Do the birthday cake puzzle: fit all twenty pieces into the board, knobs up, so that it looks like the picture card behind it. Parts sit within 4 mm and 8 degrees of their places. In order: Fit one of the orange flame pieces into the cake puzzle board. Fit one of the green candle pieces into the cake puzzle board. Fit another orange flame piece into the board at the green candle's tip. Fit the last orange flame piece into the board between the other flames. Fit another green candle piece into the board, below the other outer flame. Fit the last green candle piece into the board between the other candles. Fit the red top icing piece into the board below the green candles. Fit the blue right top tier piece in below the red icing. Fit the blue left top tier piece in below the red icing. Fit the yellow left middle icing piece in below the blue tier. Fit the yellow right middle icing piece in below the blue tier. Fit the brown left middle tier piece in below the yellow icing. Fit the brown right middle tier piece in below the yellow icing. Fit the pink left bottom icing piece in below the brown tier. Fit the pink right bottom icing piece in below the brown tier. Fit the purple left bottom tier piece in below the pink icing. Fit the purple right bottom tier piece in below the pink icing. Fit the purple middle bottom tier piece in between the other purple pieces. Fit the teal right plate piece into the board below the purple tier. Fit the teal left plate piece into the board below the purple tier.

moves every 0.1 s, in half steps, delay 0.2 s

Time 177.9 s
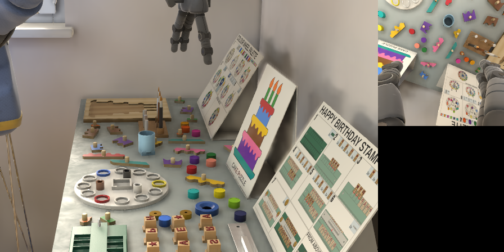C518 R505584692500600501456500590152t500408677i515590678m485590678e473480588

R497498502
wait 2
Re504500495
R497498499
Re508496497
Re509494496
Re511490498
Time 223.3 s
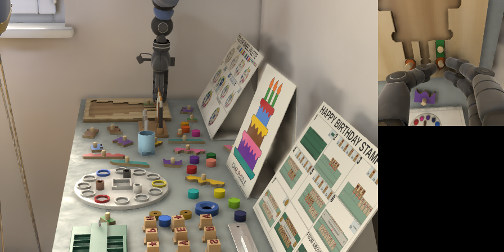C518 R477648799497600505500495600015t500480677i515518678m485518678e486519696

R515460490497480499500
R529462476496460498500
R544472461495436496500e511440495
R555482452496422493500e512436492
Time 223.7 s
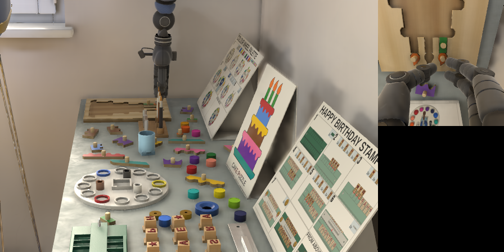C518 R480642797497600504486496599015t500480677i515518678m485518678e488512695

R553484450497416492500e512438482
R548488446499416496500e514446478
R543490445501416497500e516450473
R539492443502416499500e516452466
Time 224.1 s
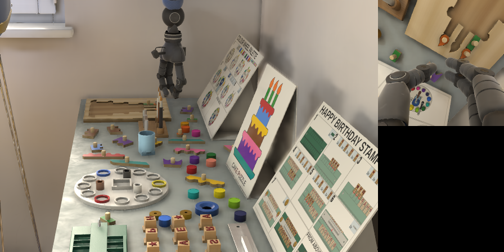C518 R491639787501600501433499575015t500480677i515518678m485518678e491499691

R536492442503416501500e515450464
R531492441501416502500
R526492442501416502500
R521496441501416502500
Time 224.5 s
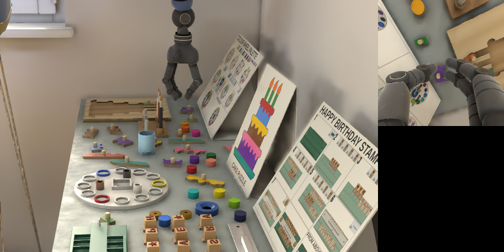C518 R499638776500600503405499531015t500480677i515518678m485518678e493490685

R517496438502416503500e503454476
R512498439502416503500e501452480
R508498440502416503500e500460486
R502498438502418503500e506478472
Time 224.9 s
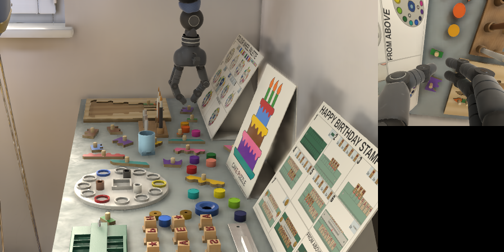C518 R503638763497600503405498470015t500480677i515518678m485518678e494480679

R497502437499418503500e515514447
R496502436499418503500e521538424
R490504435501416504500e523554415
R485504433501418504500e518560419
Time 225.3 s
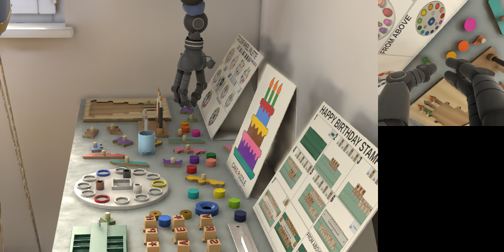C518 R504638749494600501444498417015t500480677i515518678m485518678e497477668

R477506433498416504500e515548428
R472508432497414502500e508536444
R470506433497416502500e505526453
R471510438497422502500e503518465
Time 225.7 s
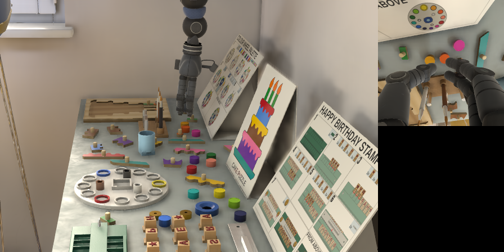C518 R500639734492600497501497400015t500480677i515518678m485518678e500485652

R473508448497438502500e502506477
R482504469498460501500e504506485
R488502486498482501500e504510492
R496500498
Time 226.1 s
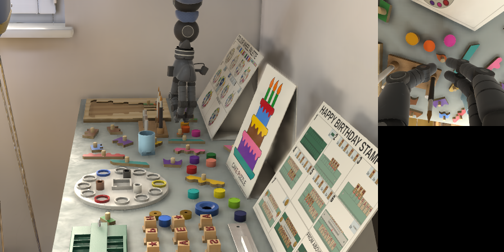C518 R495642723494600492545496411015t500480677i515518678m485518678e501487646

hold
hold
hold
hold
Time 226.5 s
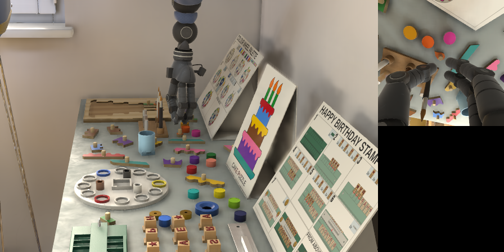C518 R495642723494599492546496412015t500480677i515518678m485518678e501488645

R497498502
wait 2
R497496502
hold
R497498502
R498508501
R500518500
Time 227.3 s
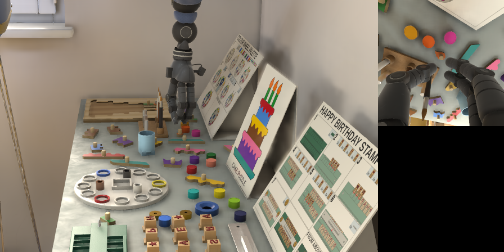C518 R495642723494599492546496412015t500480677i515518678m485518678e501488646

R500526500
R498530501
R498526501
R498520501
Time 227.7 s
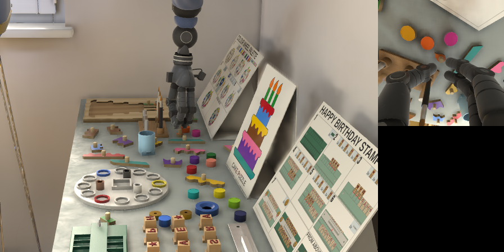C518 R495647723494599492546496412015t500480677i515518678m485518678e501492647

R497510502
hold
R498498501
hold
